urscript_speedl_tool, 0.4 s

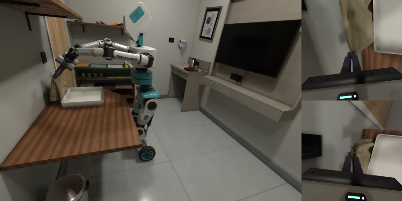R -808 351 1297, -62 76 -19, 72 65 23, 7. L -745 351 1095, -62 76 -20, 72 65 23, 6. Base. Camera 611, 3 42 91, 100 -7 0

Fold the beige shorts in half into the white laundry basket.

speedl(in_tool([0.000, 0.113, -0.008, -0.05, 0.00, 0.00]), a=5) # right
rq_move(245) # right
speedl(in_tool([0.000, 0.113, -0.008, -0.05, 0.00, 0.00]), a=5) # left
rq_move(246) # left
set_base([0.000, 0.000, 0.000])
